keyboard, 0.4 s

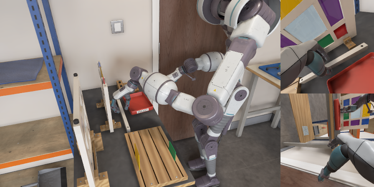R 160 794 1412, -45 69 57, -78 1 -62, 119, tips 21 -14 152, 30 130 154, 6 130 154. L -141 747 1040, 0 100 1, 96 0 27, 31, tips 22 -32 153, 30 -84 155, 6 -84 154. Base. Camera 774, -2 53 85, 100 4 0

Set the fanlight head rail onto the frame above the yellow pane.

L> f18 w1 x1
